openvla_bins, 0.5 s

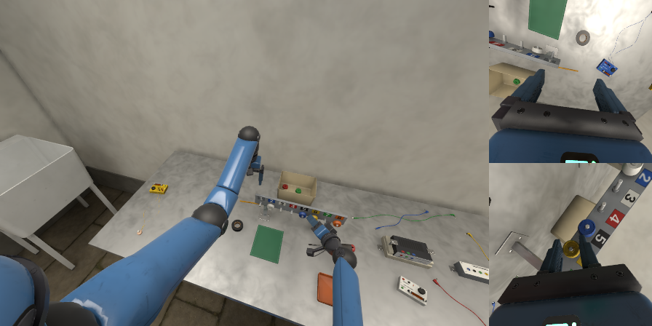R 308 261 871, -15 -30 94, -68 -66 -32, 34. L 16 72 835, 0 74 67, -99 -11 12, 94. Base. Camera 899, 0 -74 -67

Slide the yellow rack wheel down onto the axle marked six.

130 125 132 128 128 128 0 128 128 128 128 128 128 255 128 128 128
